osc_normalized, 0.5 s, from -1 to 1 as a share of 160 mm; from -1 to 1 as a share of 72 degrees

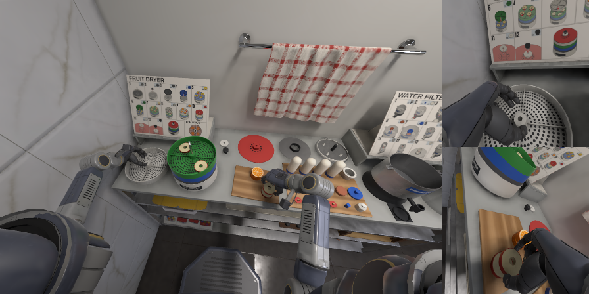R 423 -185 862, 6 -4 -100, 72 70 2, 32, tips 15 14 124, 15 80 125, 6 43 66, -9 41 59, -21 41 54. L 516 437 869, 19 -38 -91, -89 -45 0, 44, tips 15 -18 124, 24 -76 125, 6 -77 126, -10 -40 66, -21 -39 60. Base. Head 5 50. Camera 109 8 1500, 64 6 -77, 9 -100 0

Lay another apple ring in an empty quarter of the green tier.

[0.064, 0.153, 0.620, 0.000, 0.000, 0.000, 0.64, 0.000, 0.000, 0.000, 0.000, 0.000, 0.000, 0.000, 0.000, 0.000, -0.006, 0.007, -0.006, -0.001, 0.003, -0.006, 0.000, 0.000, 0.000, 0.000, 0.000, 0.000, 0.08, 0.000, 0.000, 0.000, 0.000, 0.000, 0.000, 0.000, 0.000, 0.000, 0.000, 0.000, 0.000, 0.000, 0.000, 0.000, 0.000, 0.000, 0.000, 0.000, 0.000]
